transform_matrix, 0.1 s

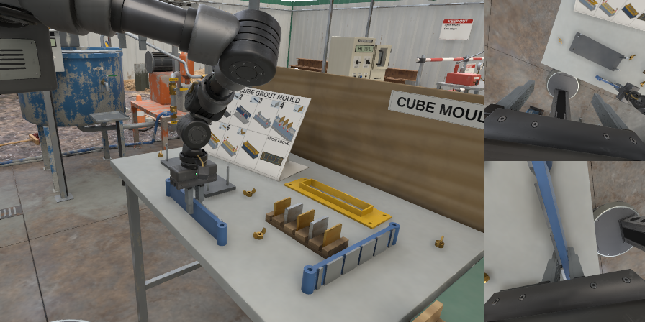R 375 -311 848, 0 0 -100, -98 19 0, 15. L 451 82 1233, 0 0 -100, 0 -100 0, 110. Base. Camera -110 -919 1277, 69 63 -36, 69 -73 4
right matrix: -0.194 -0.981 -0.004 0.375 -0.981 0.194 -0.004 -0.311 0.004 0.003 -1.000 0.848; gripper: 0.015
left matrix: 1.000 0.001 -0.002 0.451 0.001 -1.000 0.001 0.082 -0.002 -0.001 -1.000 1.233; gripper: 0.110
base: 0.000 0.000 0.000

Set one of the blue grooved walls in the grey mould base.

right matrix: -0.193 -0.981 0.000 0.376 -0.981 0.193 -0.003 -0.310 0.003 -0.001 -1.000 0.894; gripper: 0.000
left matrix: 1.000 0.000 0.000 0.450 0.000 -1.000 0.000 0.082 0.000 0.000 -1.000 1.234
